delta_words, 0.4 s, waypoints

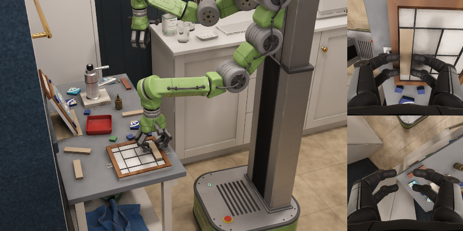R -152 875 1934, 0 100 0, -20 0 -98, 30, tips 18 -23 130, 18 23 131, -18 23 131, -18 -23 131. L -82 1030 1379, 1 100 0, -94 1 -35, 21, tips 18 20 130, 18 -18 131, -18 -18 131, -18 19 131. Base. Camera 1049, 0 54 84, 100 1 0

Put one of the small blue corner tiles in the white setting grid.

R left 1 down 1 away 1 tipaway 0 close 1t500500500i500501500m500501500r500499500 L right 0 open 9t500504500i500495500m500495500r500504500
